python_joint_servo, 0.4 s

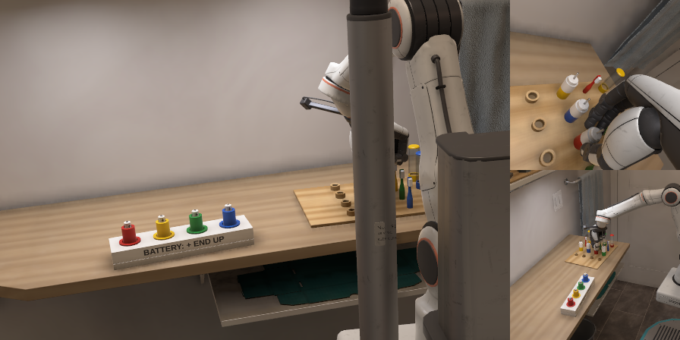R joints -11 16 103 -57 55 66, 672 18 63, -1 0 -100, 71 -70 -1, 23, tips 21 44 177, 33 89 178, 9 89 178, -14 57 94, -31 56 84. Torso joints 407. Camera -913 320 639, 95 -2 -31, -4 -100 -8
arm.servo_j([-0.189, 0.273, 1.795, -0.992, 0.965, 1.152])
arm.gripper.move(0.023)
arm.move_thumb(0.021, 0.044, 0.177)
arm.move_index(0.033, 0.089, 0.178)
arm.move_middle(0.009, 0.089, 0.178)
arm.move_ring(-0.014, 0.057, 0.094)
arm.move_little(-0.031, 0.056, 0.084)
torso.move(0.407)

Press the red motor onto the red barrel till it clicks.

arm.servo_j([-0.189, 0.272, 1.796, -0.993, 0.965, 1.153])
arm.gripper.move(0.006)
arm.move_thumb(0.022, 0.053, 0.175)
arm.move_index(0.033, 0.085, 0.177)
arm.move_middle(0.009, 0.085, 0.177)
arm.move_ring(-0.014, 0.057, 0.092)
arm.move_little(-0.030, 0.056, 0.082)
